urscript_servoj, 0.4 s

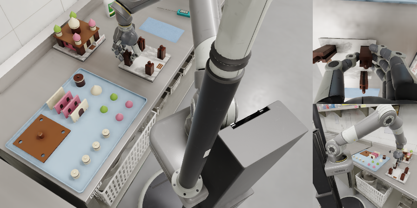R joints 28 54 42 93 -59 59 -16, 656 16 74, 0 1 -100, 86 52 1, 27, tips 0 -24 176, 30 20 177, 0 26 179, -30 20 177. Torso joints 890. Base. Camera -227 360 1031, 49 -28 -83, -49 -87 1
servoj([0.4801, 0.9452, 0.7256, 1.6174, -1.0385, 1.0271, -0.2726])
rq_move(211)
set_thumb([0.000, -0.024, 0.176])
set_index([0.030, 0.020, 0.177])
set_middle([0.000, 0.026, 0.179])
set_ring([-0.030, 0.020, 0.177])
set_torso([0.890])
set_base([0.000, 0.000, 0.0000])

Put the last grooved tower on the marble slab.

servoj([0.4720, 0.9630, 0.7121, 1.6174, -1.0446, 1.0031, -0.2572])
rq_move(235)
set_thumb([0.000, -0.020, 0.174])
set_middle([0.000, 0.016, 0.176])
set_base([0.000, 0.000, 0.0005])
